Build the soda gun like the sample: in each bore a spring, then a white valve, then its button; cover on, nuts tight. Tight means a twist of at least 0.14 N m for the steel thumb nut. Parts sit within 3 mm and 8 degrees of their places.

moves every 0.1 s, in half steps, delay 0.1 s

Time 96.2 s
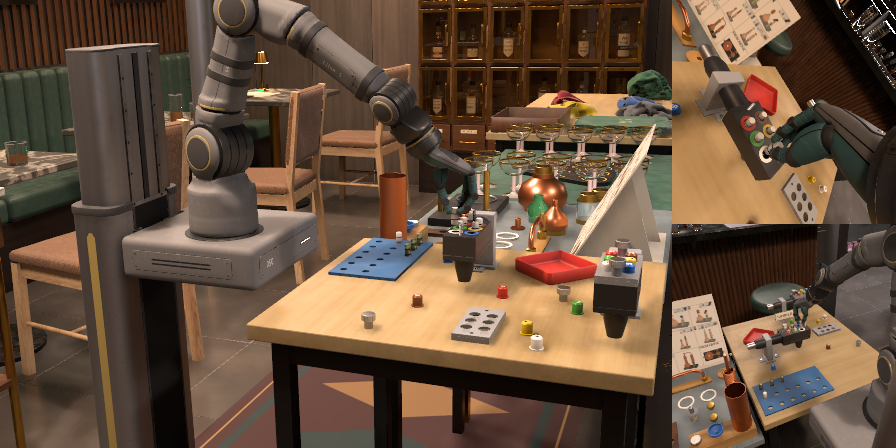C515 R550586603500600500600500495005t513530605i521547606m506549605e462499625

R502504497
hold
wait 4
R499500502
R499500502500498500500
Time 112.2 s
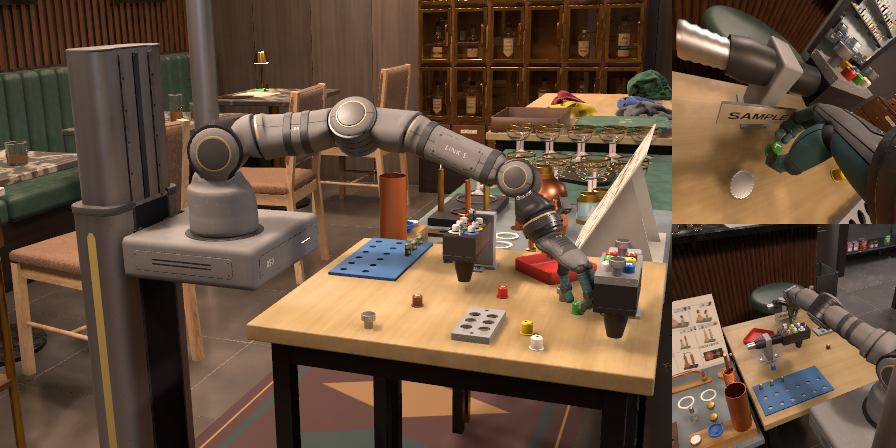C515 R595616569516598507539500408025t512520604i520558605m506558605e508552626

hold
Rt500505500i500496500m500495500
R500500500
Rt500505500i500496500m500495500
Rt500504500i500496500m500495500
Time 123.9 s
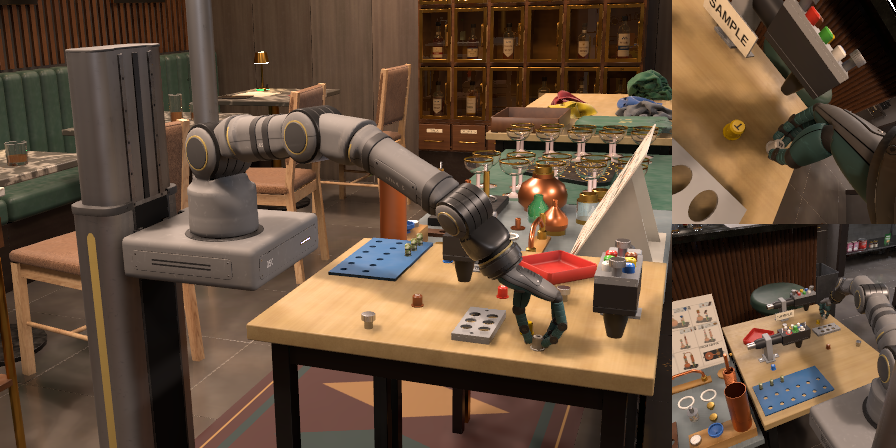C515 R571617534500600500596500471011t513529605i520552605m505552606e490549591

hold
hold
R500482500
R498462503499502502500
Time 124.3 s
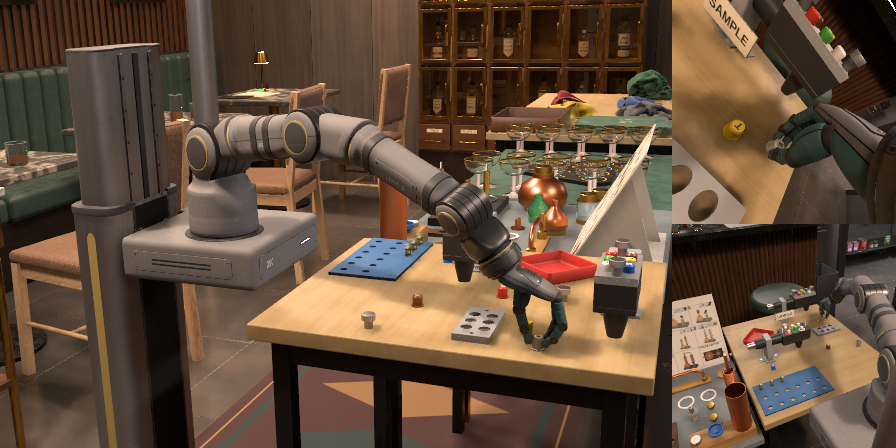C515 R571617534500600500596500471011t513529605i520552605m505552605e490549591

R495432516
R490410533500506500500
R482398562500508500500
R474396587500512500500
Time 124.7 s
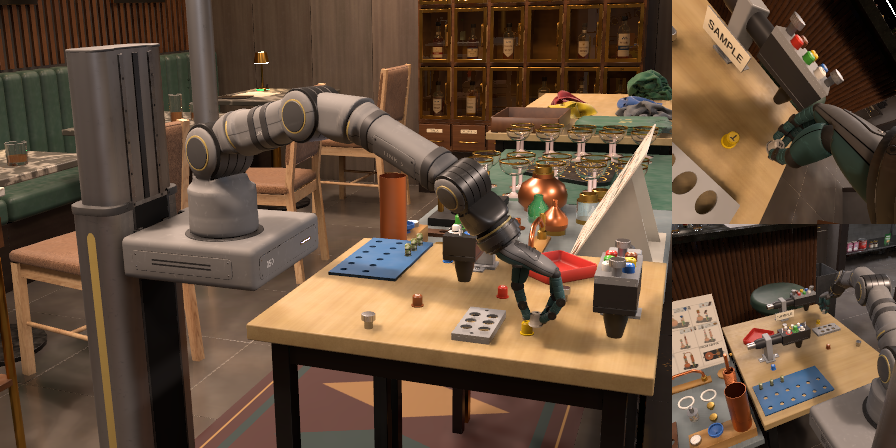C515 R569604538500600500595500468011t513529605i520552605m505552605e489535596

R469406609500514500500
R464418620500516500500
R462432628502516501500
R462442633502516501500
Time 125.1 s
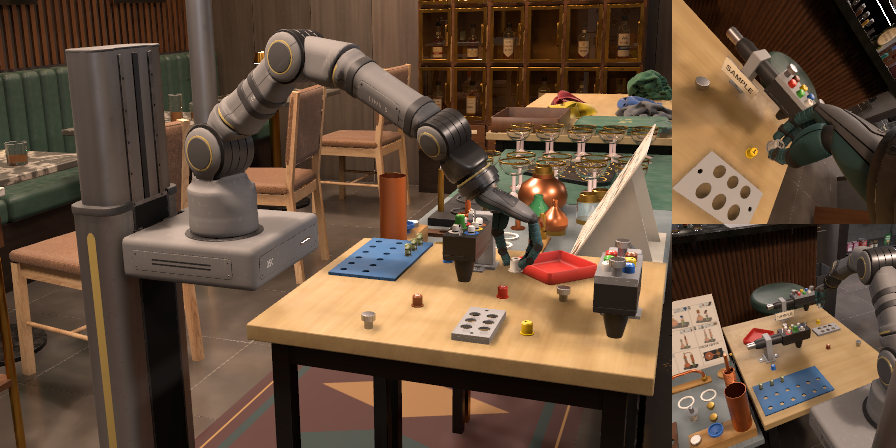C515 R564590557500600499592499460011t513529605i520552605m505552605e482514611

R461450637502518501500
R460460639501518503500
R461470642501520503500
R461480642501518503500
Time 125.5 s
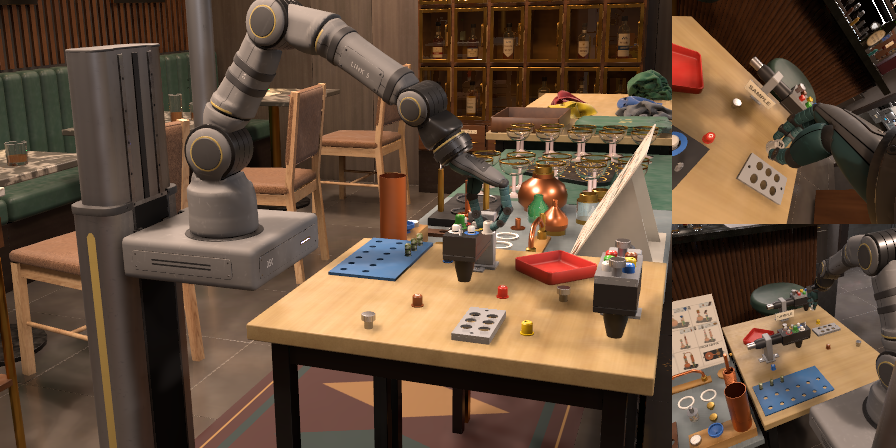C515 R557583580500600500587500451011t513529605i520552605m505552605e472503628

R464496632500518500500
R466512617500516500500
R477526584500512500500
R487534550
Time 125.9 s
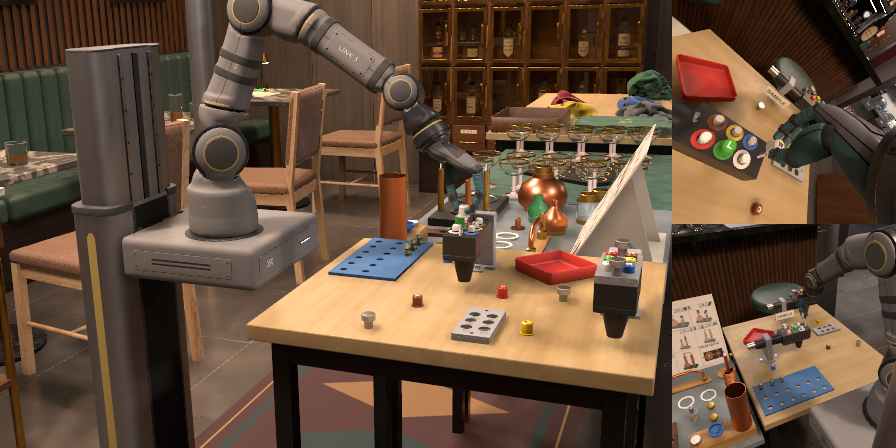C515 R551583600500600499582499443011t513529605i520552605m505552605e464499637

R494526522
hold
R500504500
hold
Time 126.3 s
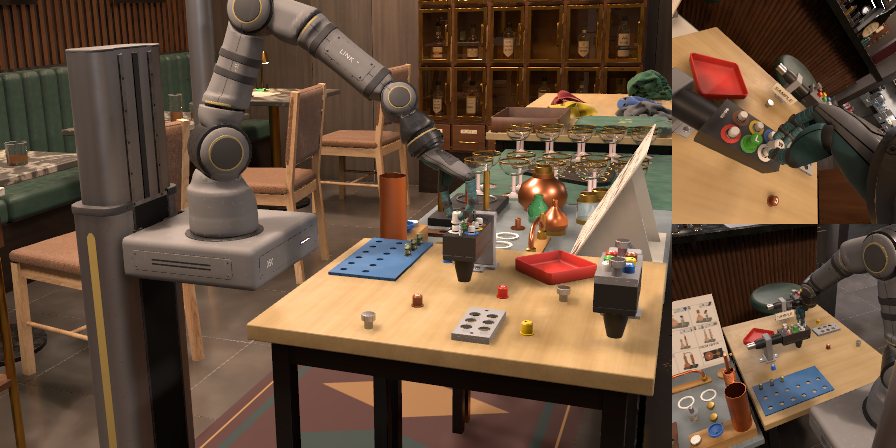C515 R551587603500600500582500442011t513529605i520552605m505552605e465499639

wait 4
R499500497
hold
hold
R498502499
R496504500t499504499
R496508500
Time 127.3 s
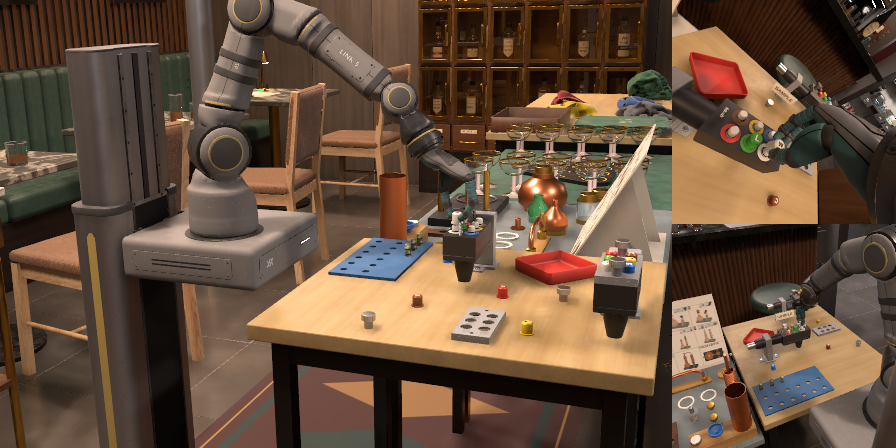C515 R550587603500600500582500442011t513529605i520552605m505552605e465499639

R498510499
R500512500
R501512498t500503499m500498499
Rt500501500i500499500m500499500
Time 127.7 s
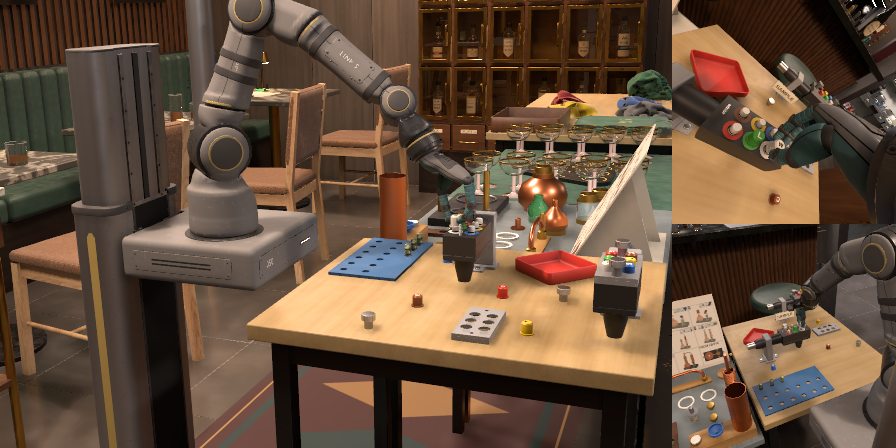C515 R550589603500600500582500442011t512528605i520552605m505553605e466499639

Rt500499500i500501500m500501500
Rt500499500i500502500m500502500
Rt500498500i500503500m500502500
Rt500497500i500503500m500503500
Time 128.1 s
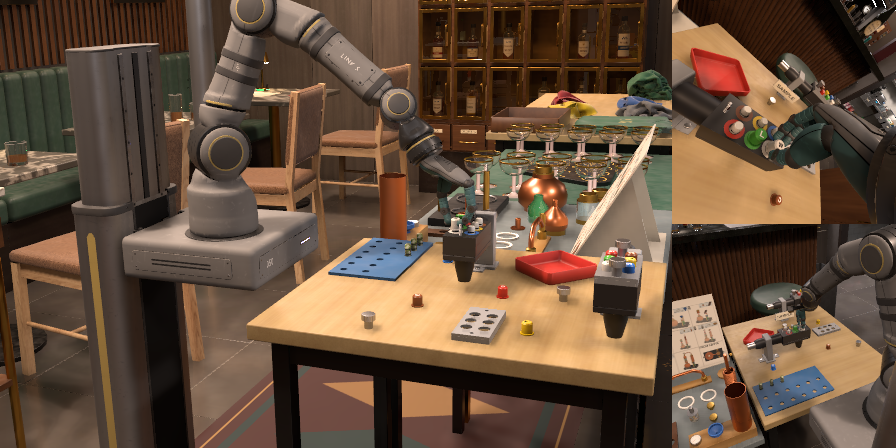C515 R550589603500600500582500442014t512527605i520554605m505554606e466500639

Rt500496500i500503500m500503500
Ri500501500m500501500
hold
Ri500499500
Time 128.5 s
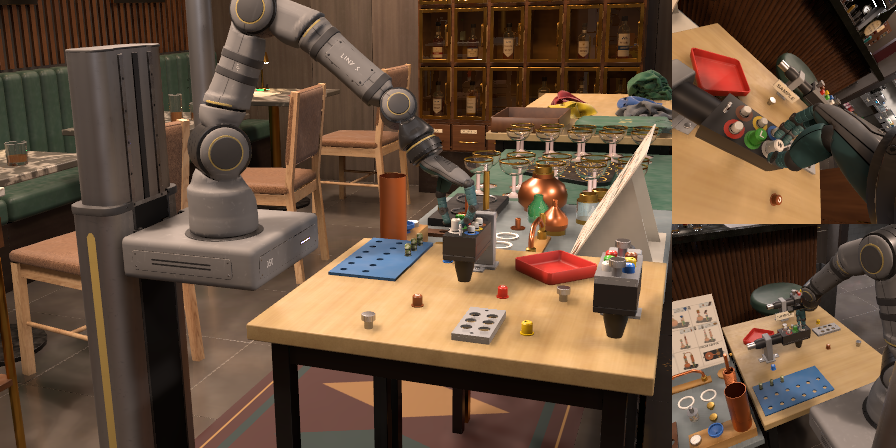C515 R550589603500600500582500442020t512523605i520556605m505556606e466500639

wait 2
R499482497t501500500
R503464490500504500500
R516460456500520500500e511504504
R531472416500538500500t500498500i500502500m500501500e551520509
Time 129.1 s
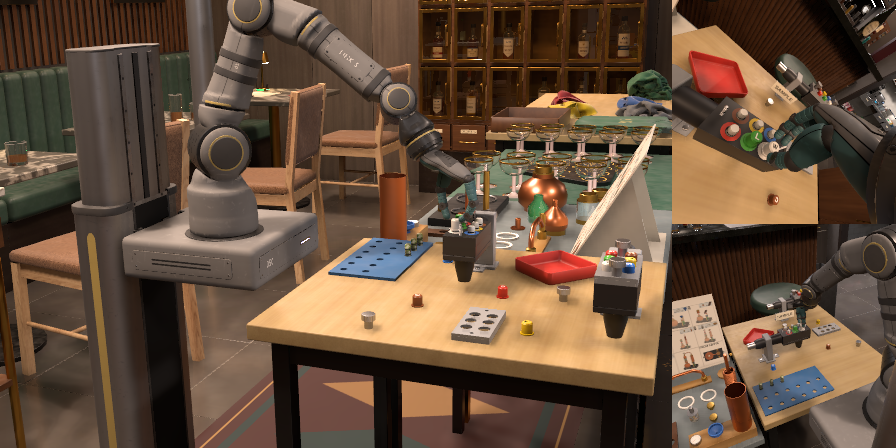C515 R551585601500600500580500440020t513523605i520555605m505556606e465499639

R544496377500552500500t500497500i500503500m500503500e591540507
R551516358500560500500
R553536350500564500500
R555550351500564500500
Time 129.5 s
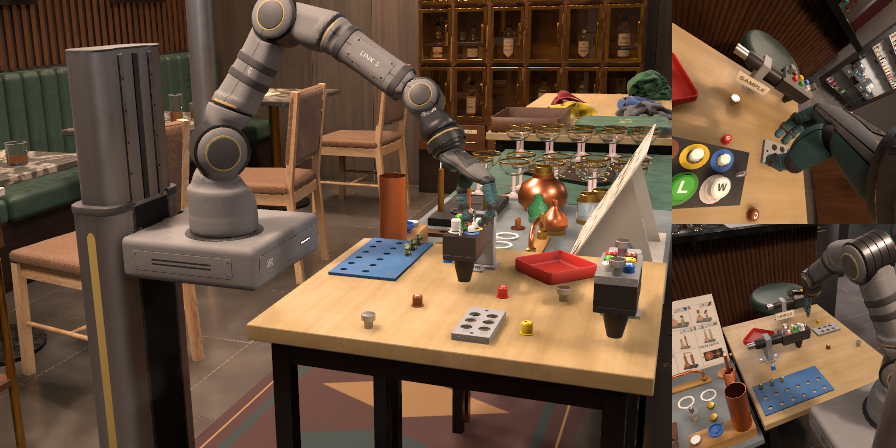C515 R558586580499600500558501418026t512520605i520558605m505559606e481507639

R553564355498562499500
R549576362498558499500
R542588376498552499500
R535596397499544497500
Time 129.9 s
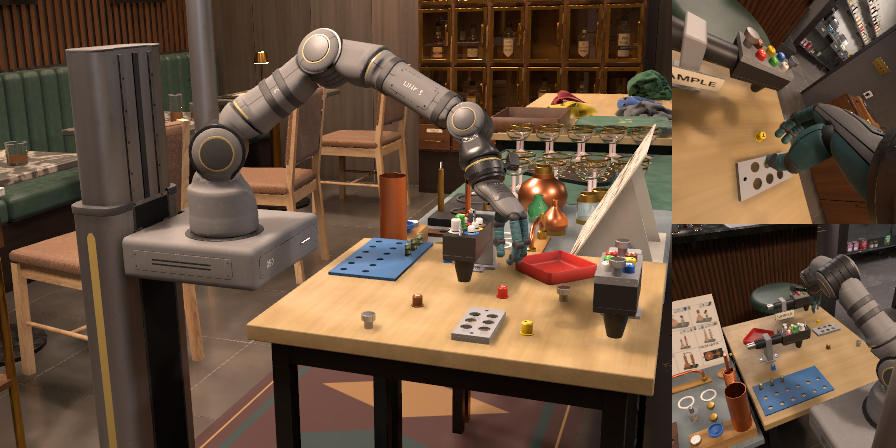C515 R567597558499600500527501404026t512520605i520558605m505559606e500527629

R524592431499530497500
R513578459499518497500
R506550482
hold
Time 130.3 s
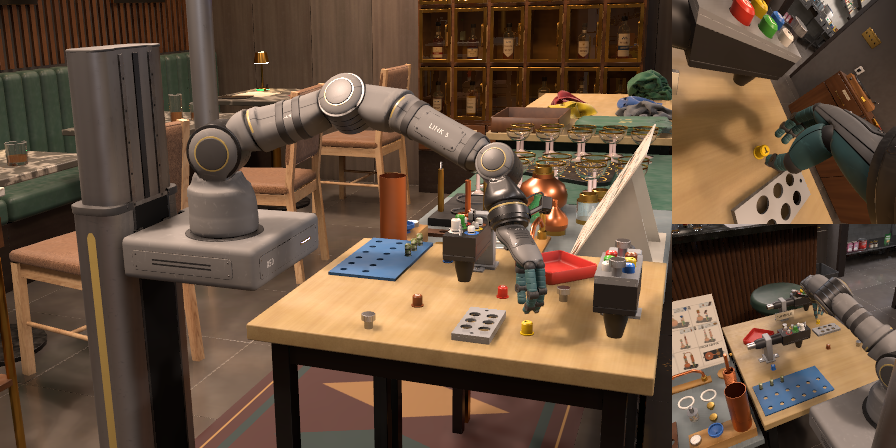C515 R570611549500600501513501401026t512520605i520558605m505559606e505542621

hold
hold
hold
R500508500
R499518502
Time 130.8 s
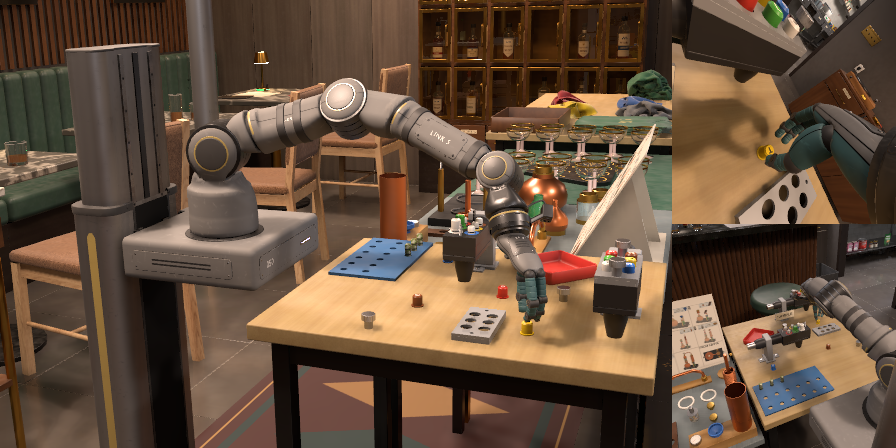C515 R570612548500600500513500401026t512520605i520558605m505559606e505543621

R499526502
R500524500
R500520500
R498514499
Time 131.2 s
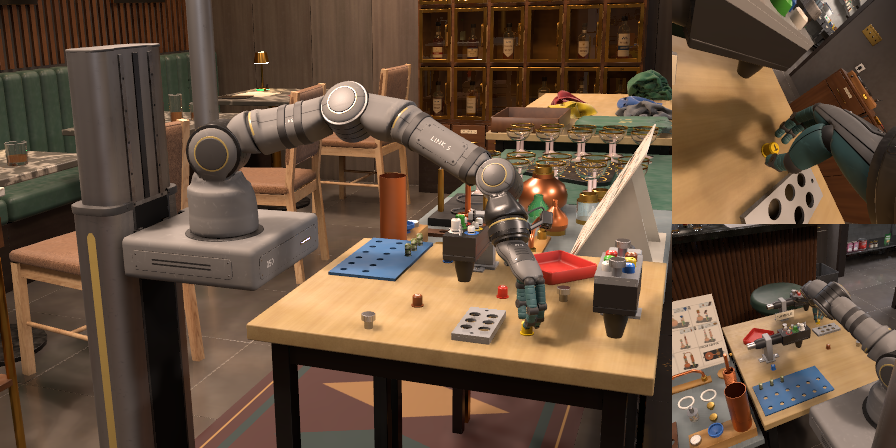C515 R570615549500600500513500401026t512520605i520558605m505559606e506545621

R498508499
hold
hold
Rt500508500i500495500m500494500
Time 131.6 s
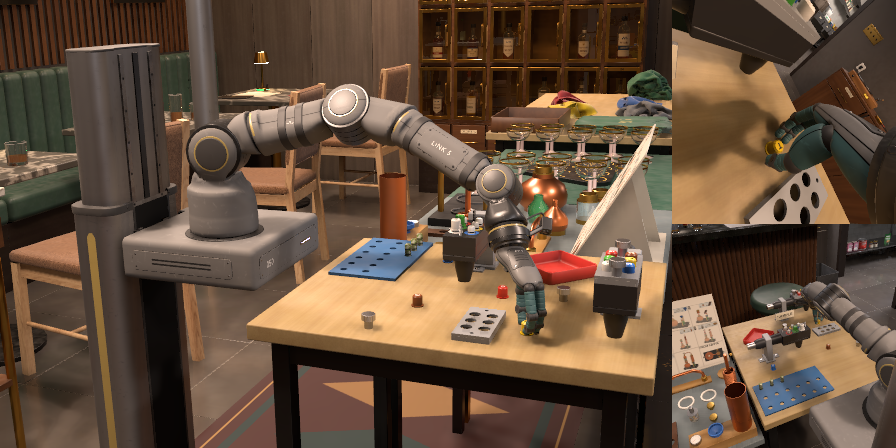C515 R570617549500600500513500401026t512520605i520558605m505559606e506545621

hold
Rt500508500i500495500m500494500
Rt500507500i500494500m500494500
Rt500507500i500494500m500494500
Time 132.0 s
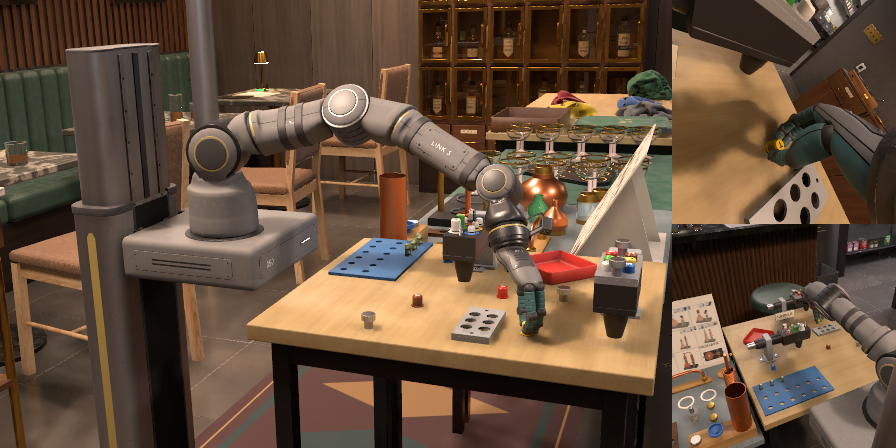C515 R570617549500600500513500401013t512528605i520553606m505553606e506545621

Rt500504499i500499500m500498499
Rt501507497i499499499m500498498
hold
Ri499498499
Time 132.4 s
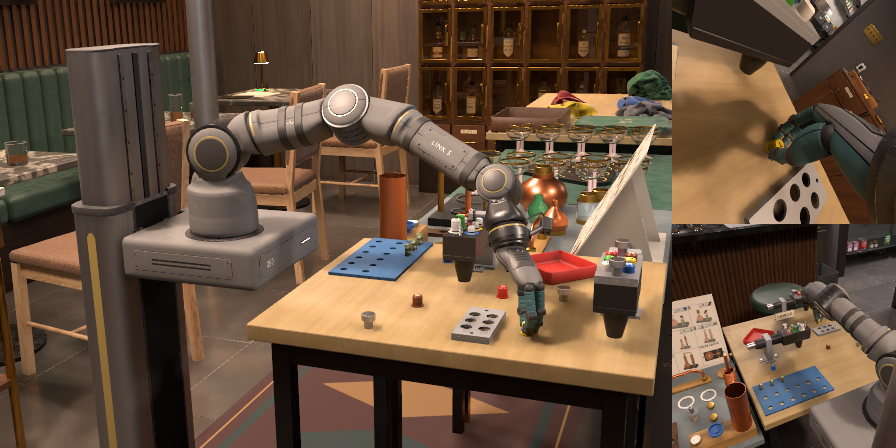C515 R570617549500600500513500401011t513529605i520553606m506552606e506545621

Rt501505499
hold
hold
R499480502499498502500
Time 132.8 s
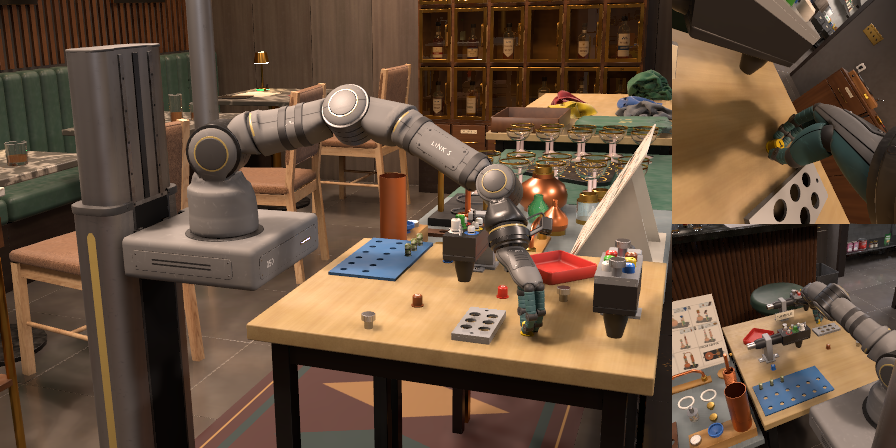C515 R570617549500600500513500401011t513529605i520553606m506552605e506545621

R498462503500494500500
R496442514500478500500
R495436525500460500500
R494438538500442500500
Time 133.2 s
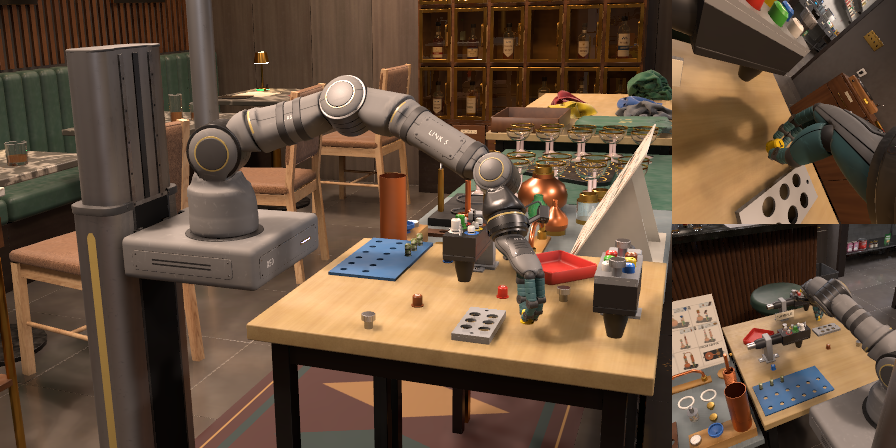C515 R570610550500600500523500403011t513529605i520553606m506552605e504538623

R491446543500434500500
R490456545502428501500
R492462546502428501500
R492466546502426501500
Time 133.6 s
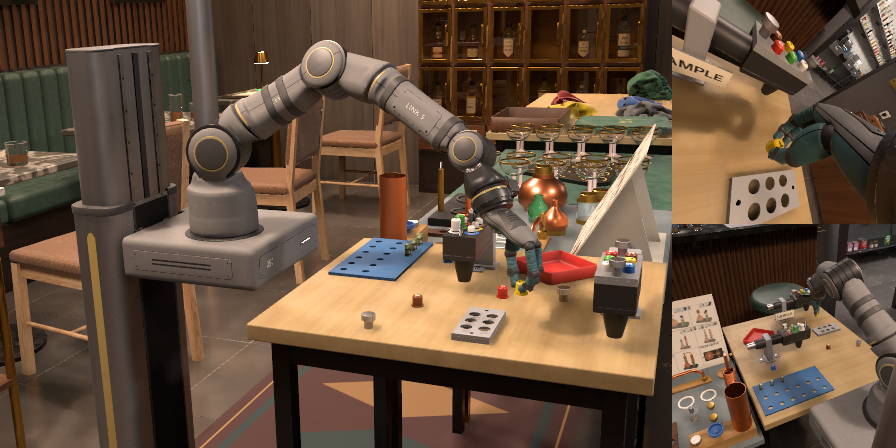C515 R568602558500600500558500419011t513529605i520553606m506552605e495523622

R492468546500426500500
R492472546500426500500
R492472546500428500500t499505498i500497499
R493474547503428499500
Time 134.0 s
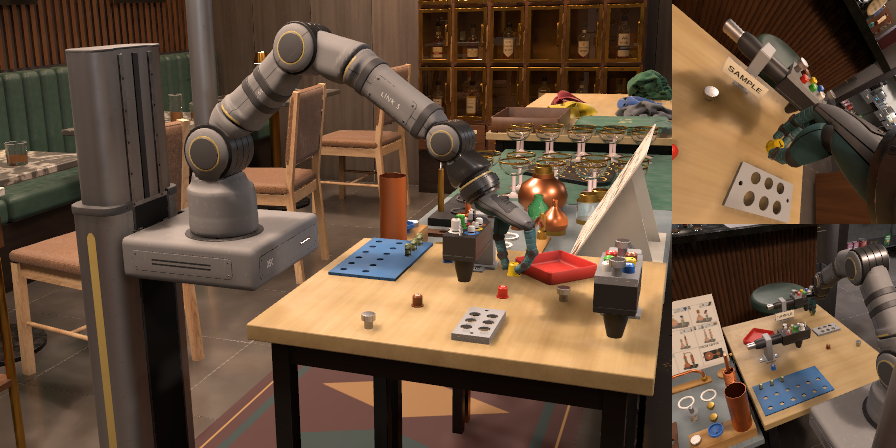C515 R567597566499600499586500449011t513529605i520553606m506552605e484515614

R492476546503428499500
R493476544503426499500
R493478544503426499500
R493480544503426499500
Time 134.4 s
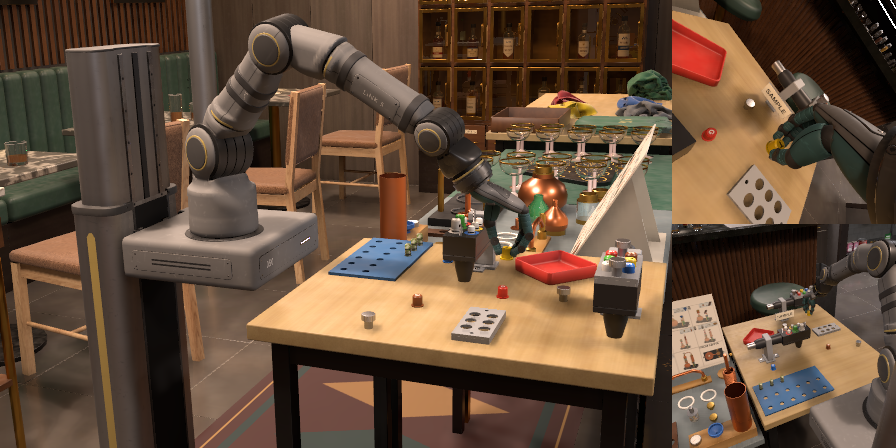C515 R566593573500600499599500489011t512529605i520552605m506552605e476513604

R492480546503426499500
R492482546502426501500
R492484546502426501500t502505499
R493486544500428500500
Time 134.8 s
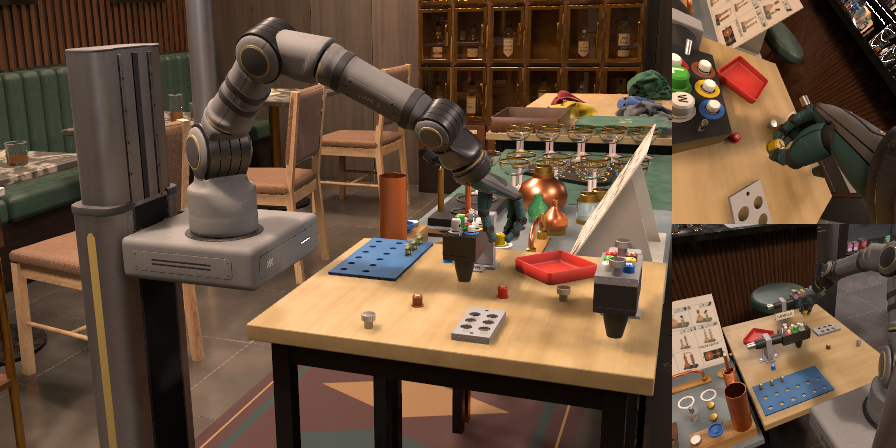C515 R564590581499600500595501530011t512529605i520552605m506552605e473516598

R493486544501428498500
R492486546501428498500
R492486546502428501500
R492486546502428501500
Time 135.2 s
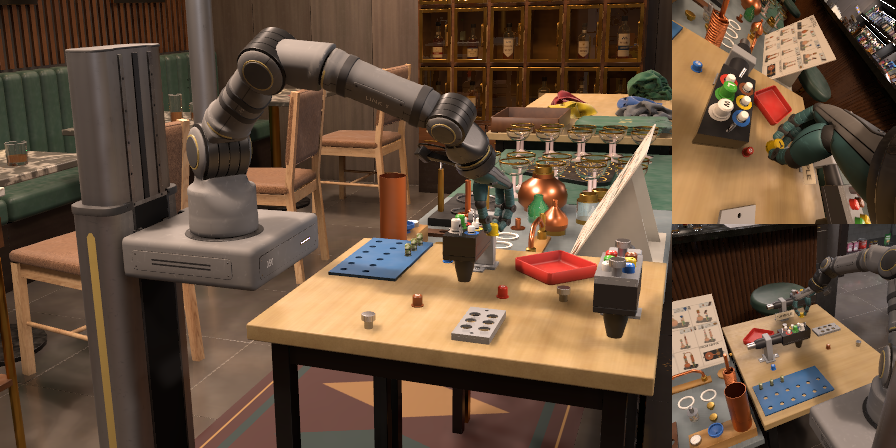C515 R563588589500600500575500566011t513529605i520553605m506552605e474521595

R492488546502426501500
R492490546502426501500
R492490546500428500500
R492492546500428500500
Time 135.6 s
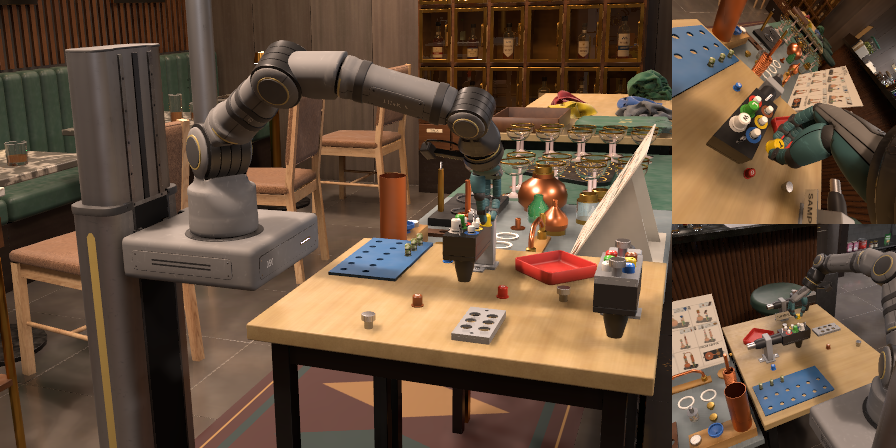C515 R562586596500600500541500591011t513529605i520553605m506552605e480526594

R492494546500428500500
R491496543500432500500
R493500540500438500500
R493506531500452500500
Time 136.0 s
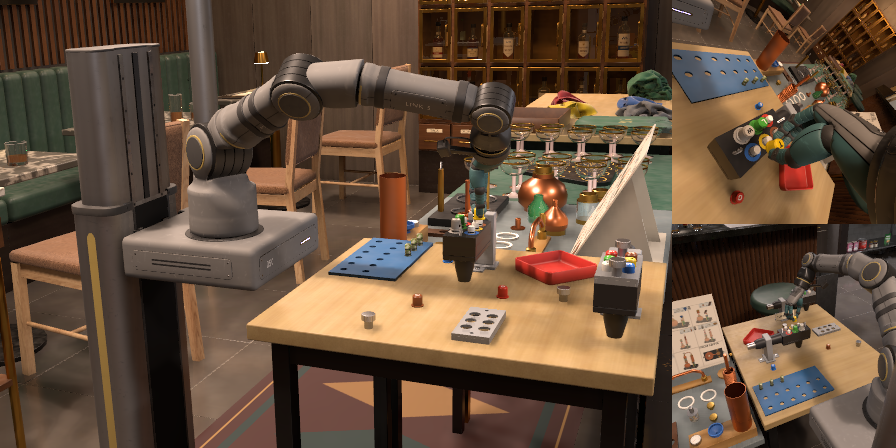C515 R560585604500600500503500600011t513529605i520553605m506552605e487531597

R496512523502466501500
R497510512501482503500
hold
hold
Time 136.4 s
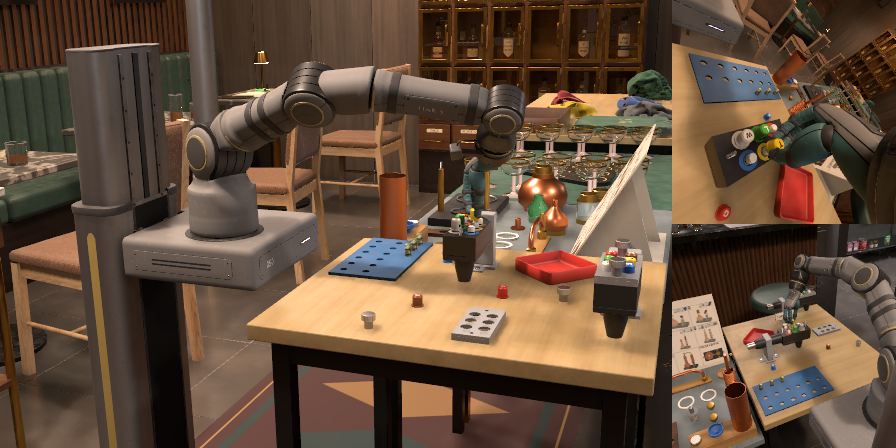C515 R560587607499600500487500599011t513529605i520553605m506552605e491534599

R498500499500500500500
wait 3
R502500497
R501502494
R501508494
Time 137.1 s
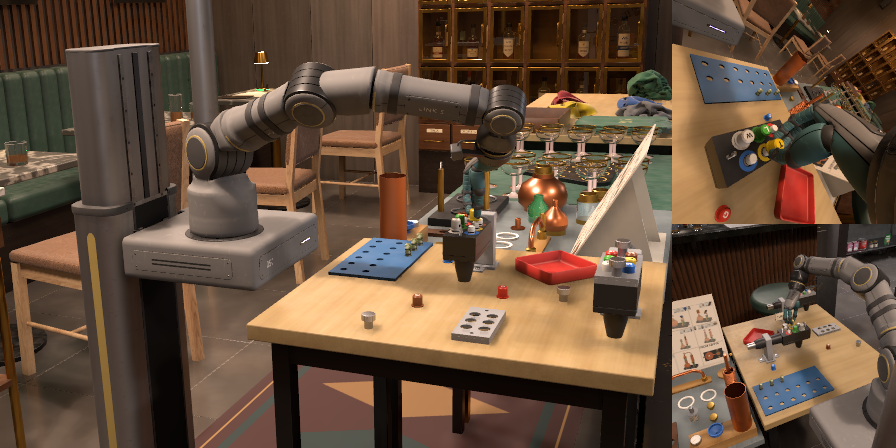C515 R560587607499600500487500599011t513529605i520553605m506552605e491534599

R499512497
R500514500
R500512500t500504499m500498499
Rt500501500i500499500m500499500
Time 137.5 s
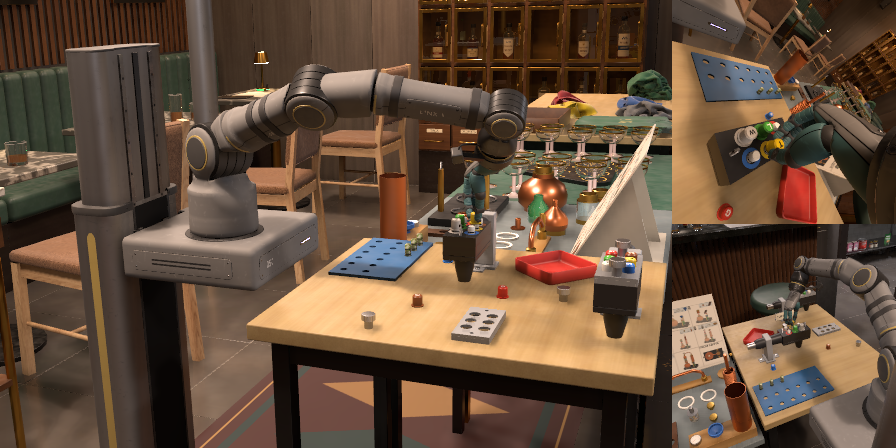C515 R560589606499600500487500599011t513529605i520553605m506552605e491535598

Rt500499500i500501500m500501500
Rt500499500i500502500m500502500
Rt500498500i500502500m500502500
Rt500497500i500503500m500503500
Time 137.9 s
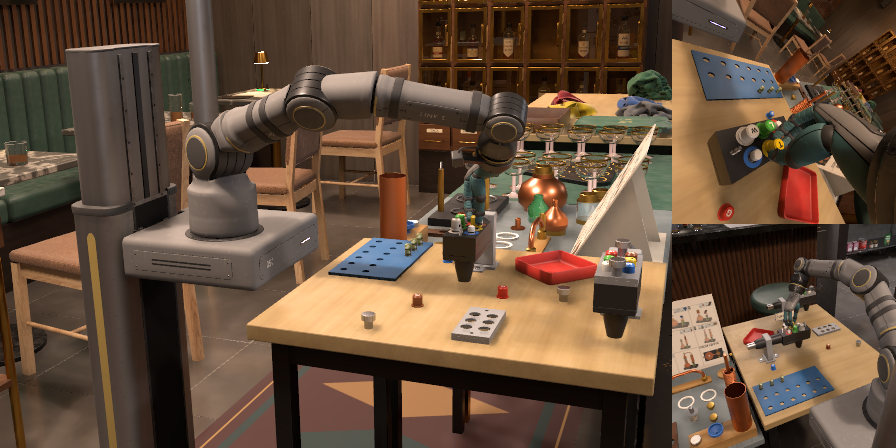C515 R560590606499600500487500599014t513527605i521554605m506553605e491535598

Rt500496500i500503500m500503500
Ri500501500m500501500
hold
hold
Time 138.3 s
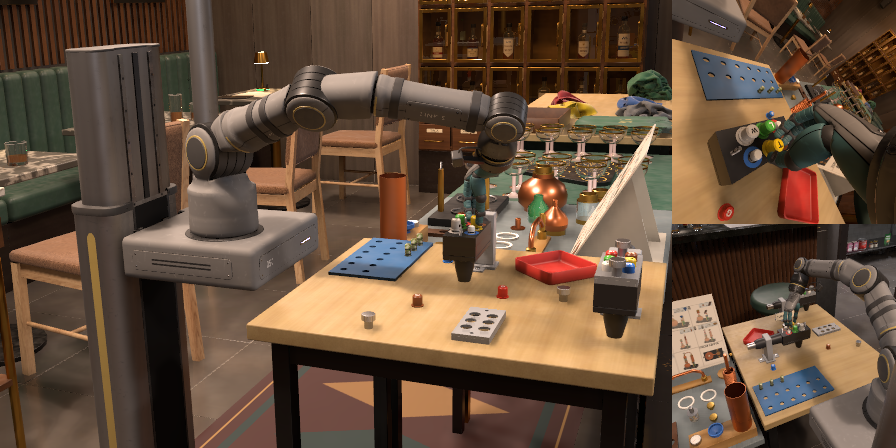C515 R560590606499600500487500599020t512523605i521556605m506556605e491535598

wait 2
R498484499498500499500
R499468497498502499500
R505460487498516499500
R514466476500532500500t500499500i499501500m500502500
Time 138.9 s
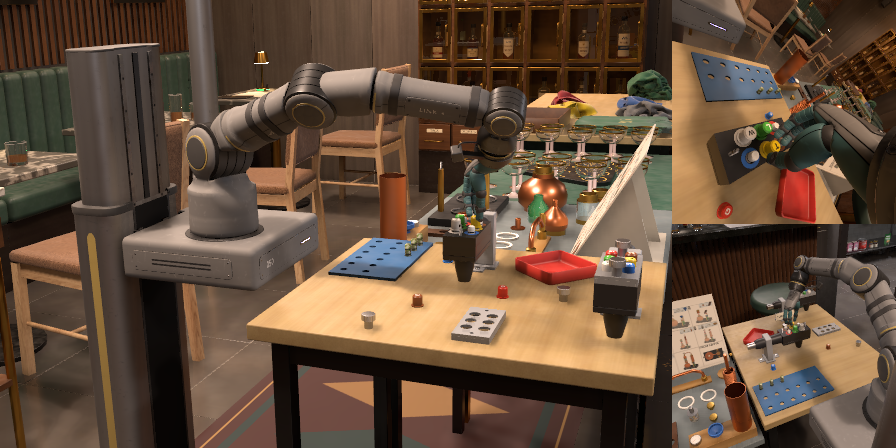C515 R560586606500600499489501599020t512523605i521556605m506556605e490534599

R520482463500550500500t500497500i499503500m500503500
R524500456501560498500
R526520452501564498500
R527538451501566498500
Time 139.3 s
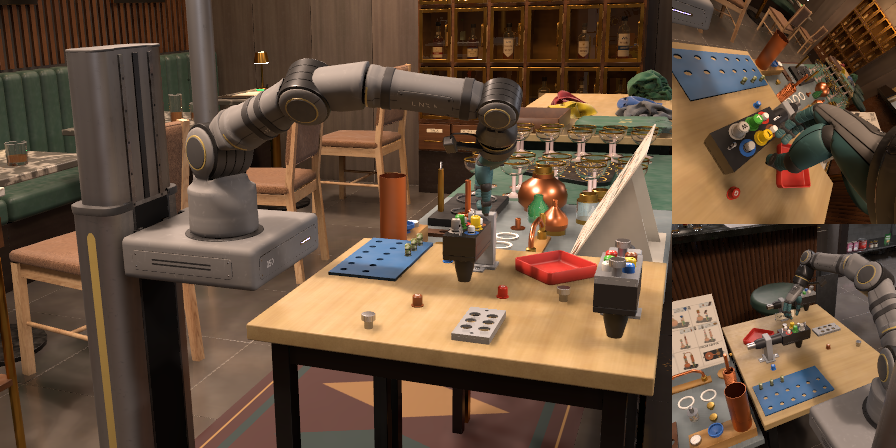C515 R564585599500600500520500598026t512520605i520559605m506558606e487532596

R526562452500566500500
R524586456500562500500
R520602463500550500500
R513608473500536500500
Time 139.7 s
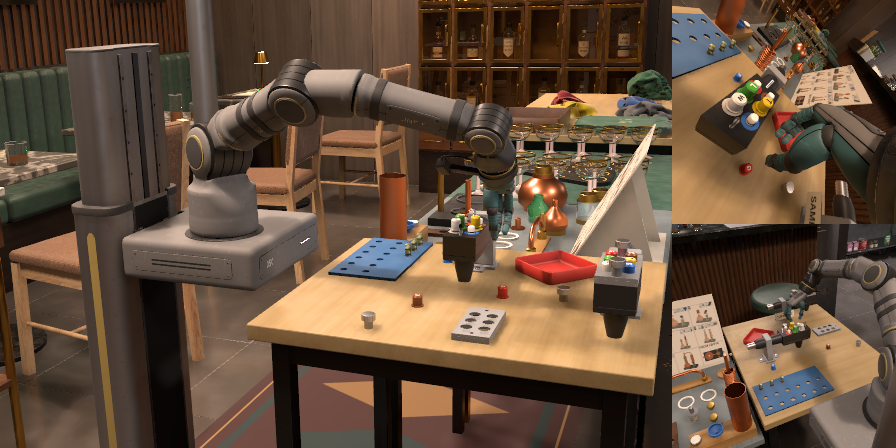C515 R568597592500600500553500585026t512520605i520559605m506558606e485533593

R509594484498522499500
R504574493
R501542498
hold
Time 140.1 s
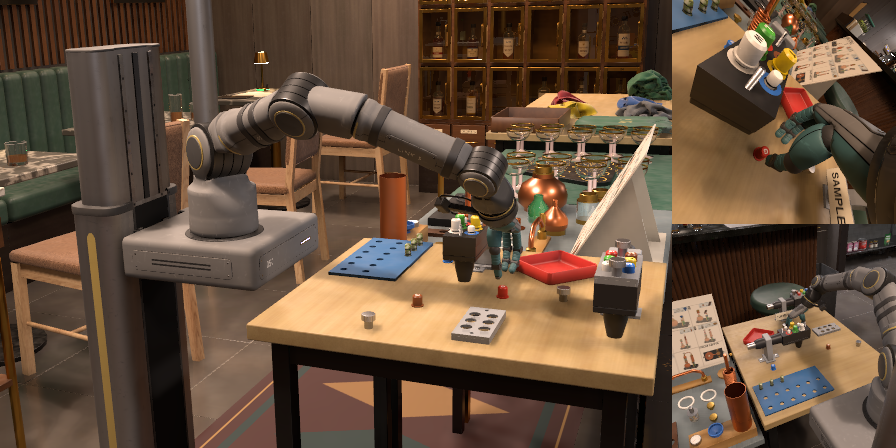C515 R569611590500600500561500579026t512520605i520559605m506558606e486538591

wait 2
R500500500
hold
R500504500
R500514500502500501500
R499522502
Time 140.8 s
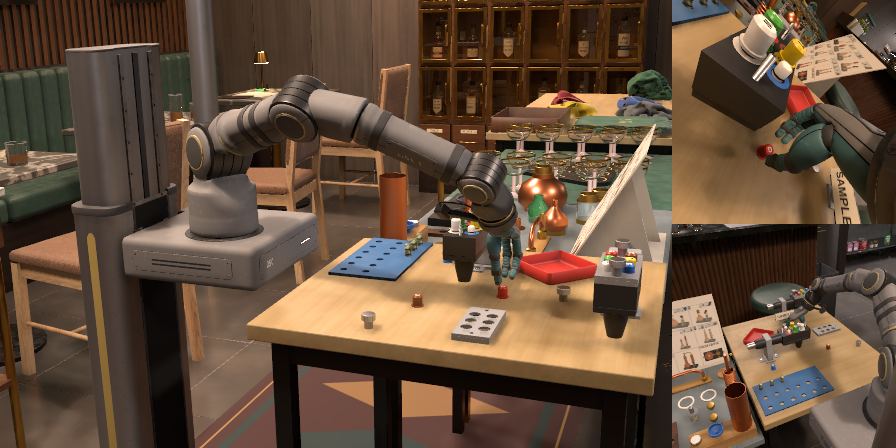C515 R569612590500600499561500579026t512520605i520559605m506558606e486539591

R499526502
R500522500
R500518500
R501512498
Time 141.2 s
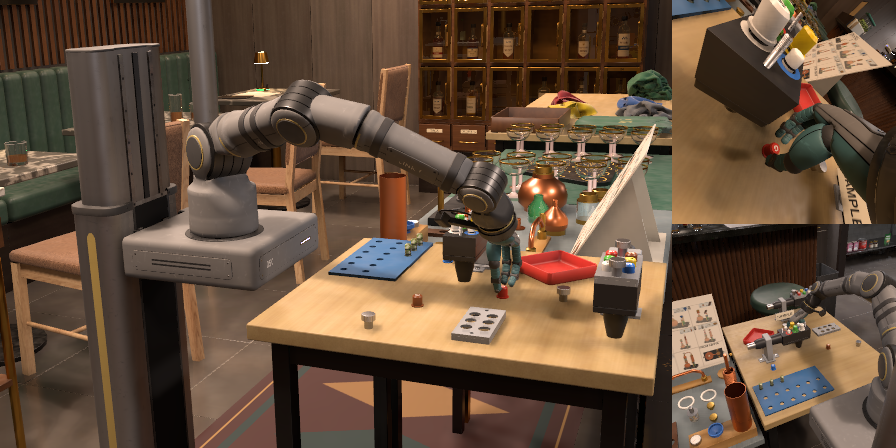C515 R569616590500600500561500579026t512520605i520559605m506558606e486541590

hold
hold
hold
Rt500508500i500495500m500494500
hold
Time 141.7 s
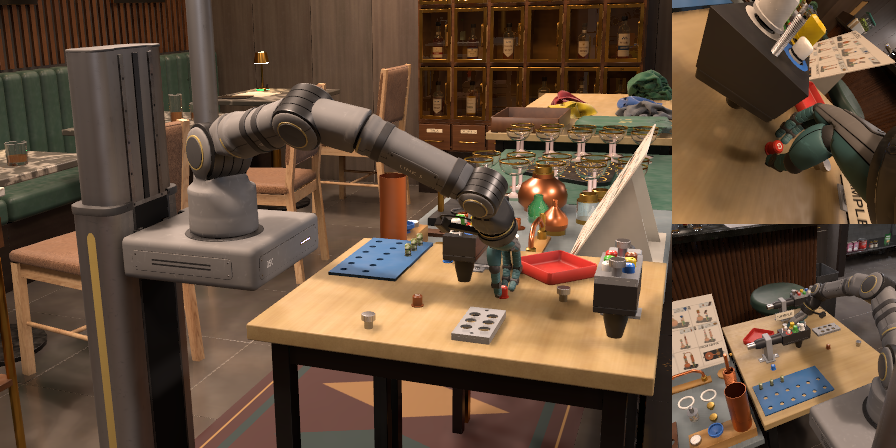C515 R569617590500600500561500579026t512520605i520559605m506558606e487542590

Rt500508500i500495500m500494500
Rt500507500i500494500m500494500
Rt500507500i500495500m500494500
Rt500503499i500499500m500498499
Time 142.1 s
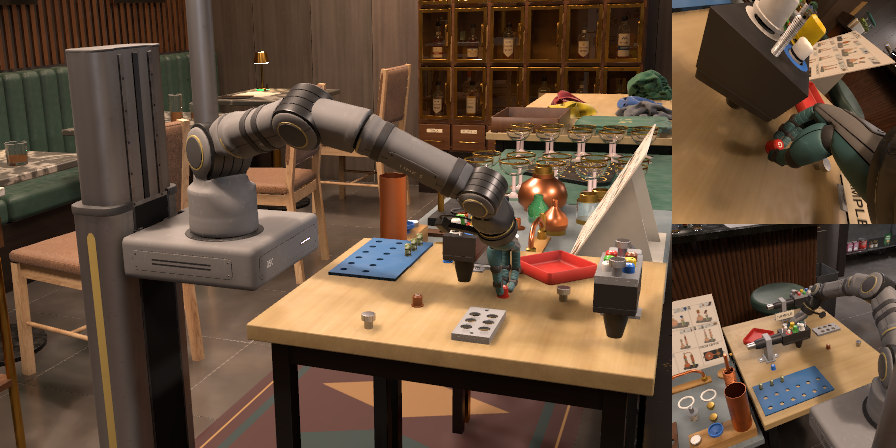C515 R569617590500600500561500579012t512528606i520553606m506552606e487542590

Rt501507497i500498499m500498498
R498500499
hold
hold
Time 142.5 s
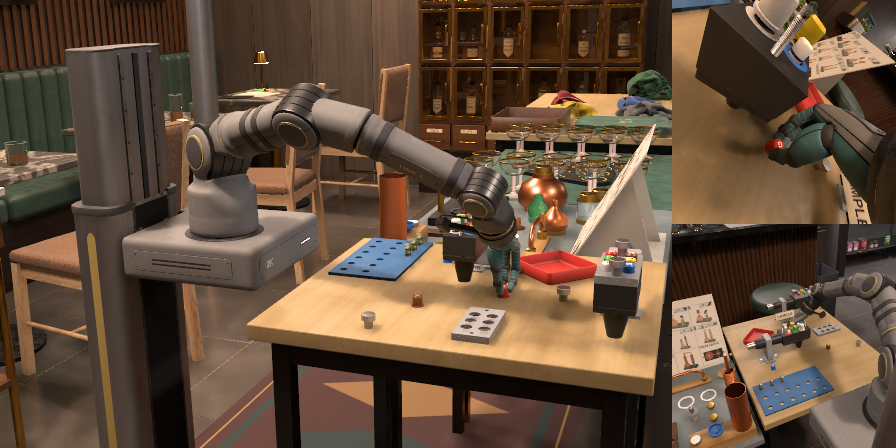C515 R569617590500600500561500579011t513529605i520553606m506552606e487542590

hold
R500480500
R499458502
R498422503501496498500
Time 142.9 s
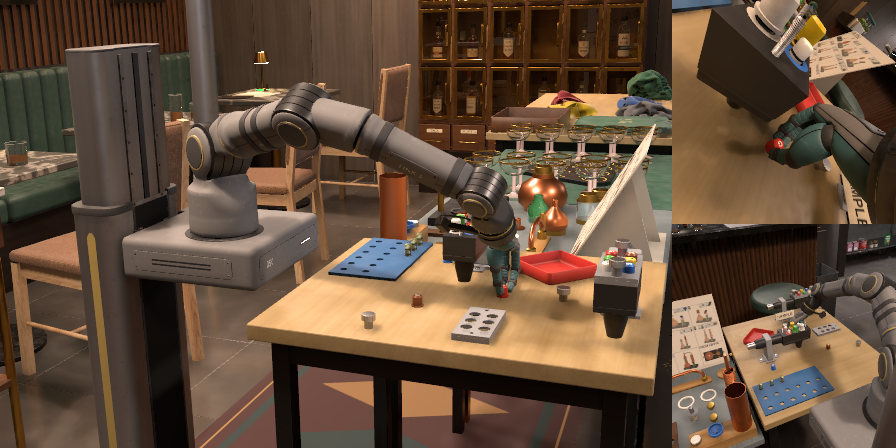C515 R569616590500600500561500579011t513529605i520553606m506552606e486540591

R495398509500490500500
R489374519500476500500
R484366532500462500500
R477378547500448500500
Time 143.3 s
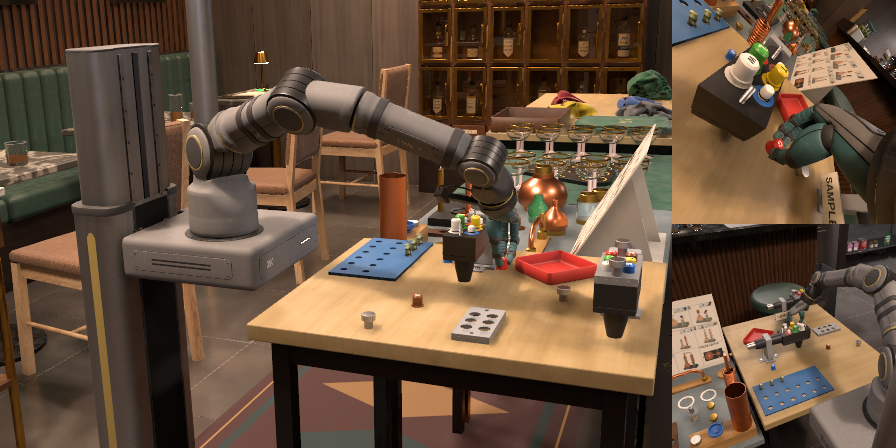C515 R568599592500600500555500584011t513529605i520553606m506552606e484532593

R472402556500438500500
R469432561500432500500
R468456562502428501500
R466478561502428501500
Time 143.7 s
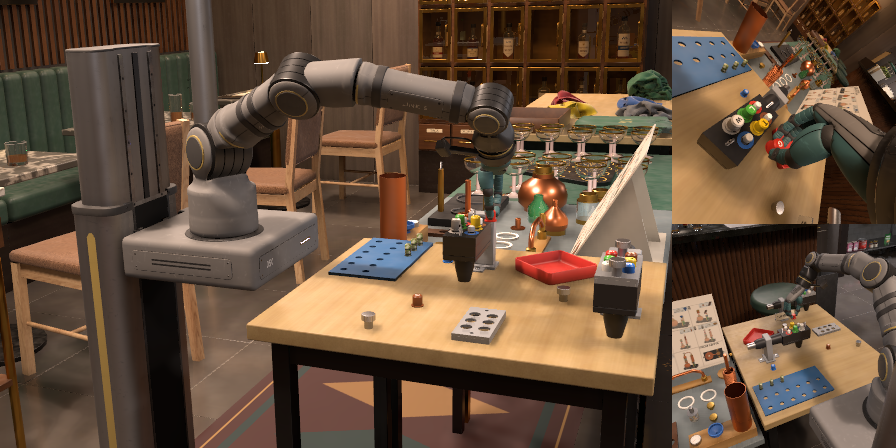C515 R564583601501600500523500597011t513529605i520553606m506552606e486529597

R468494562502428501500
R470508559500432500500
R473518554500440500500
R478528541500454500500
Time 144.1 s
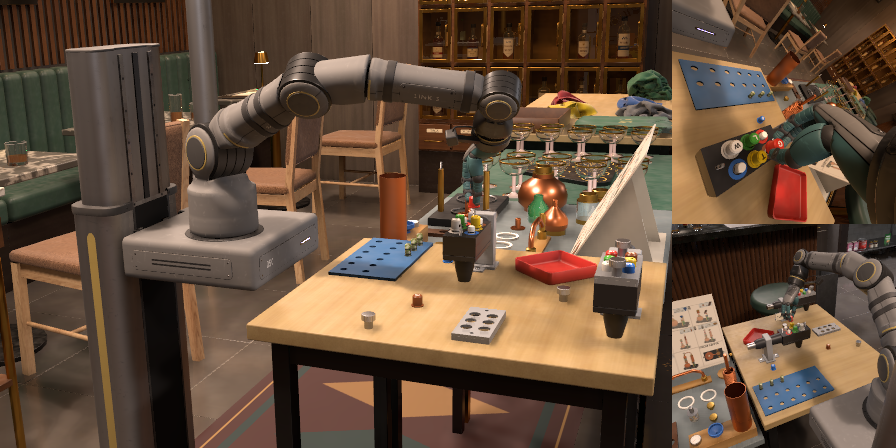C515 R558582611501600500483500598011t513529605i520553606m506552606e490530601

R484530528502468501500
R492524514
hold
Rt501505499i499497499m499497499
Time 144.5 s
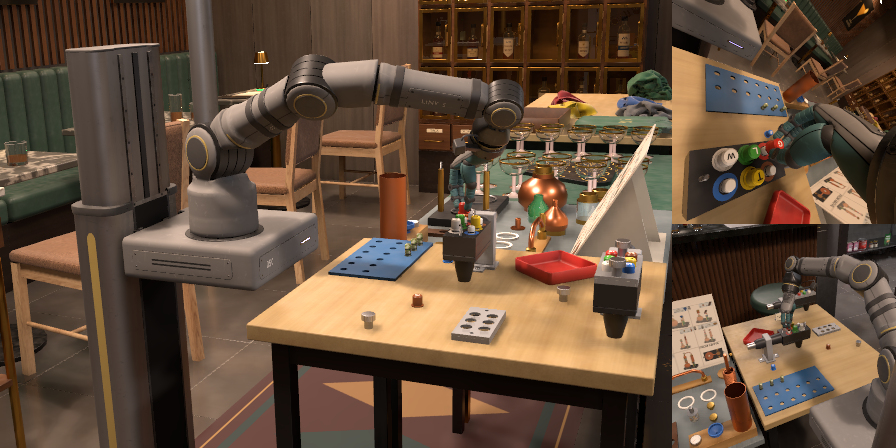C515 R556587616500600501465499594011t513529605i520553606m506552606e491531601

hold
hold
R499500497
R500502496
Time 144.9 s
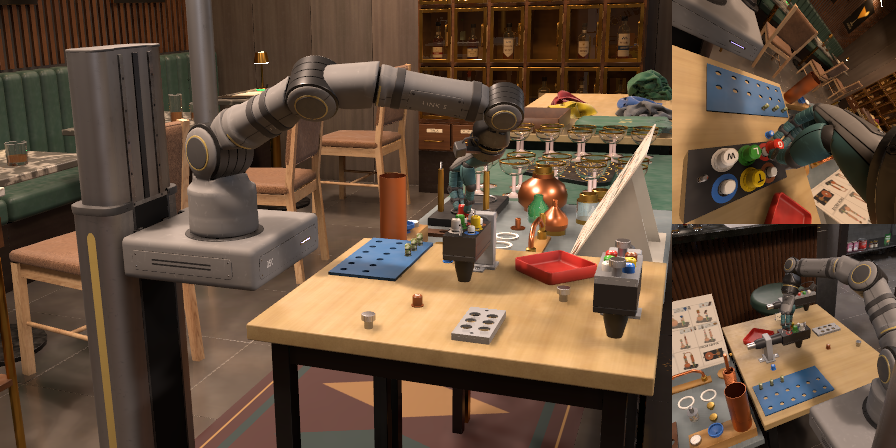C515 R556587616500600501465499594011t513528605i520553605m505552605e491532601

R500506496
R501510498
R500514500
R500514500t500504499i500498499m500498499
